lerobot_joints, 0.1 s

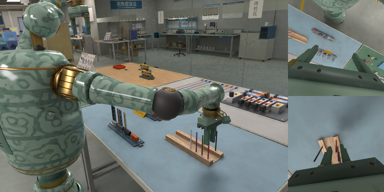R joints 71 73 -74 78 -125 96 78, 454 -546 914, -1 -1 -100, -97 23 0, 26. L joints 152 25 -93 89 -93 141 -162, 333 103 1369, 0 0 -100, 0 100 0, 110. Torso joints 340. Base. Camera -286 -863 1405, 70 63 -34, 66 -75 -6
{"right_j1.pos": 70.9, "right_j2.pos": 73.3, "right_j3.pos": -74.0, "right_j4.pos": 77.5, "right_j5.pos": -125.1, "right_j6.pos": 96.1, "right_j7.pos": 78.1, "right_grip.pos": 23, "left_j1.pos": 151.8, "left_j2.pos": 25.4, "left_j3.pos": -92.8, "left_j4.pos": 89.3, "left_j5.pos": -93.2, "left_j6.pos": 140.6, "left_j7.pos": -162.4, "left_grip.pos": 100, "t1.pos": 340.1, "forward.pos": 0.0, "left.pos": 0.0, "turn_left.pos": 0.0}

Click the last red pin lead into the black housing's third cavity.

{"right_j1.pos": 71.0, "right_j2.pos": 73.2, "right_j3.pos": -74.0, "right_j4.pos": 77.4, "right_j5.pos": -125.1, "right_j6.pos": 96.2, "right_j7.pos": 78.0, "right_grip.pos": 0, "left_j1.pos": 151.8, "left_j2.pos": 25.4, "left_j3.pos": -92.8, "left_j4.pos": 89.3, "left_j5.pos": -93.2, "left_j6.pos": 140.6, "left_j7.pos": -162.4, "left_grip.pos": 100, "t1.pos": 340.1, "forward.pos": -0.1, "left.pos": -0.2, "turn_left.pos": 0.0}
